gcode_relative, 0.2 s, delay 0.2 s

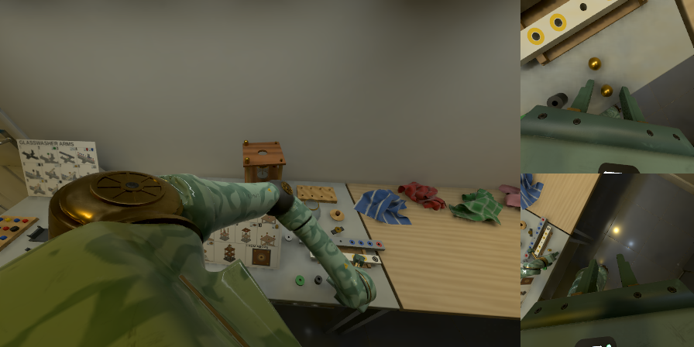R 335 -396 502, 38 0 -92, 0 -100 0, 34. L 427 39 19, 34 1 -94, 5 -100 0, 46. Base. Head 51 40. Camera 85 66 703, 48 59 -65, 78 -63 0

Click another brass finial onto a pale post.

T2 G91 G1 X0.4 Y0.0 Z0.3 A0.0 B0.0 C0.0 S6.2
